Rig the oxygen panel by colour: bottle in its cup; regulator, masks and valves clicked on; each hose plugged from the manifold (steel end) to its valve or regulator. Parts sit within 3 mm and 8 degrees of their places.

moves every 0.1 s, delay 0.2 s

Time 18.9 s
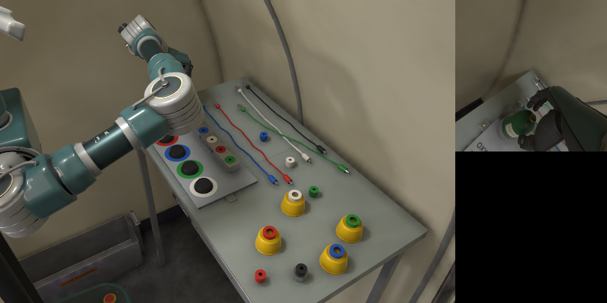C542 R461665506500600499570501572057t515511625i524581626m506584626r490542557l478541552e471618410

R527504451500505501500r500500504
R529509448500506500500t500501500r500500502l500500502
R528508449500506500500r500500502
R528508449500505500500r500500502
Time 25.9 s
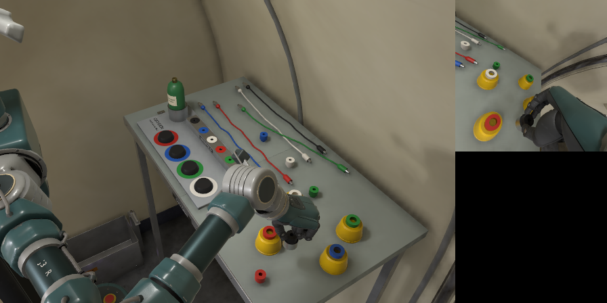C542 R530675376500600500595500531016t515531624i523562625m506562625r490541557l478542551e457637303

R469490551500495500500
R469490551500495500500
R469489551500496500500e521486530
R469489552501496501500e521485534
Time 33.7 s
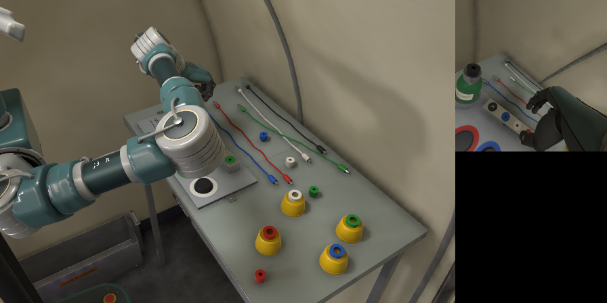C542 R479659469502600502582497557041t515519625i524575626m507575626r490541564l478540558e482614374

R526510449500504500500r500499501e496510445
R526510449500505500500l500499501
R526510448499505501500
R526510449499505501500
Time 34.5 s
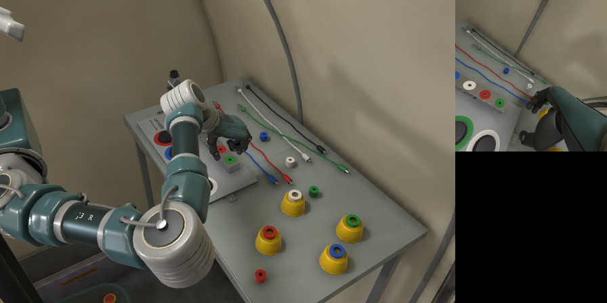C542 R500668426501600501589499546041t515519625i524575626m507575626r490540566l478539560e477625331

R526510449500505500500
R526510449499505500500
R525510452499504500500
R522511457500504500500
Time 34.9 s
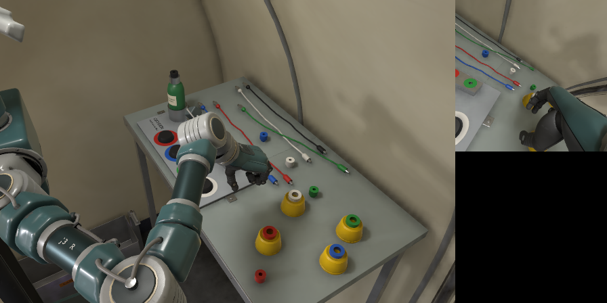C542 R511673405500600501591499541041t515519625i524575626m507575626r490540566l478539560e467632314

R516512468
R510513479
R504509491
hold
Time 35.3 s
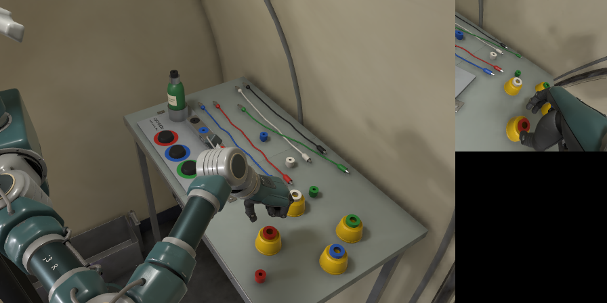C542 R520677387500600501593500536041t515519625i524575626m507575626r490540566l478539560e458636304

hold
R498499501
hold
hold
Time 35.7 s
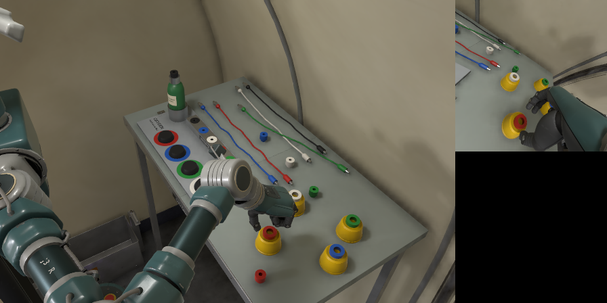C542 R521680384500600501593500536041t515519625i524575626m507575626r490540566l478539560e457637303

hold
hold
R498499502
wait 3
R500508501e500498501
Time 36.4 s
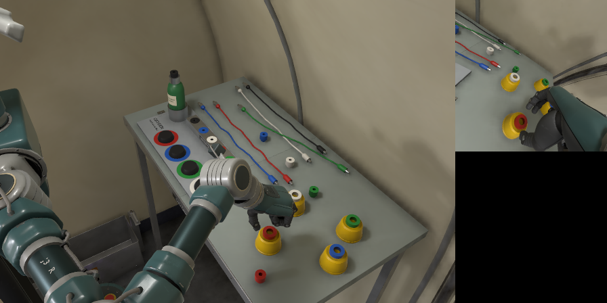C542 R521680385500600501593499536041t515519625i524575626m507575626r490540566l478539560e457637303

R501517502
R501520502
R500517502
R499510501
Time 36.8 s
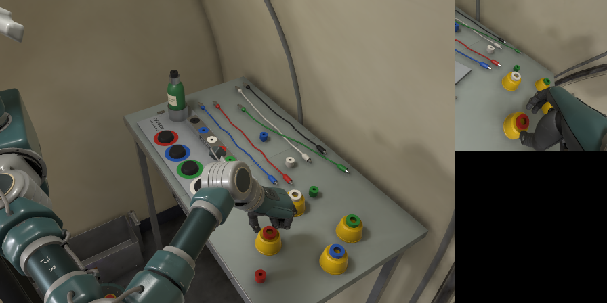C542 R521683385500600501593499536041t515519625i524575626m507575626r490540566l478539560e457637303

hold
R498500500
hold
hold
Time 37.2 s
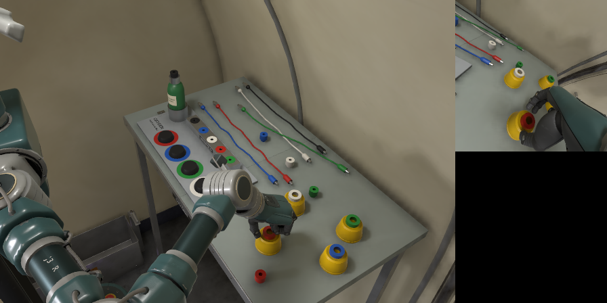C542 R522688385500600501593499536041t515519625i524575626m507575626r490540566l478539560e458638303

Rt500506500i500492500m500493500
Rt500512500i500487500m500488500
Rt500504499i499496499m500497499
Rt501510498i499495498m500495498r500500498l501501498
Rt501514496i499495498m499494497r500500497
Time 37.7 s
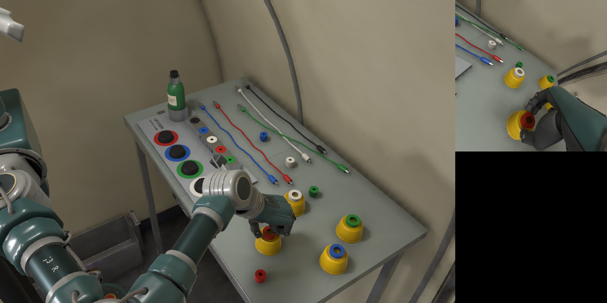C542 R522688385500600501593499536030t515524625i524569626m507569626r490540566l478539560e458638303

Rt501515497i499492499m499492498l501501497
Rt501513497i499493499r500500497
Rr500500497l500500498
Rl500500498
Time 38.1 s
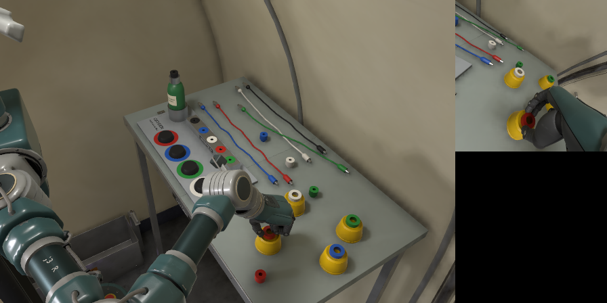C542 R522688385500600501593499536023t515528624i524565625m506567625r490540564l479540557e458638303

Rr500500497l500500498
hold
R499497500r500501497l500501498
R499487500
R497474502
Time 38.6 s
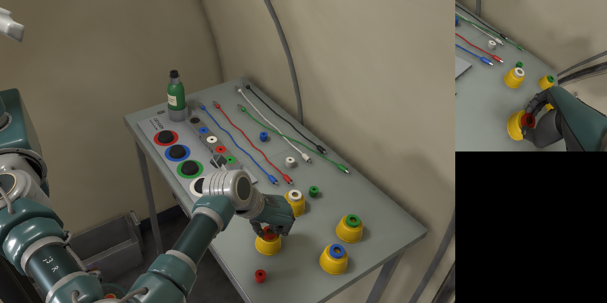C542 R522688385500600501593499536023t515528624i524565625m506567625r490540560l479540554e458638303

R491463510r500501498l500501498
R483461521
R474473534
R466488543t500512497r499501499e519486522
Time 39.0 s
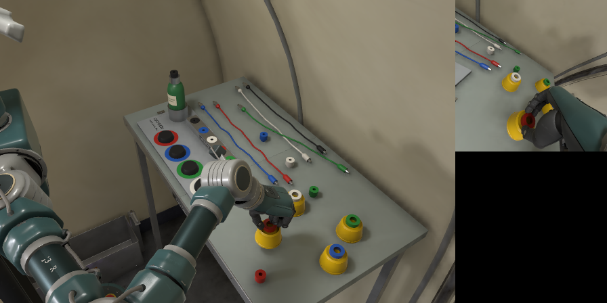C542 R521679386500600501593499536023t515528624i523565625m506567625r490541558l478541552e458636304

R463497548
R462499548
R461500548
R462500548
